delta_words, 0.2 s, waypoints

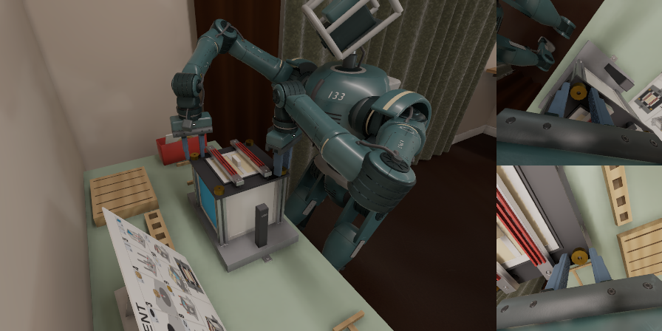R -163 426 733, -1 100 2, -95 0 -32, 34. L 93 425 652, -1 100 1, -60 0 -80, 34. Base. Camera 626, 0 54 84, 100 0 0

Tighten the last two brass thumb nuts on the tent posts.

R right 0 tipaway 0 open 6 L right 0 tipaway 0 open 7 B500500500
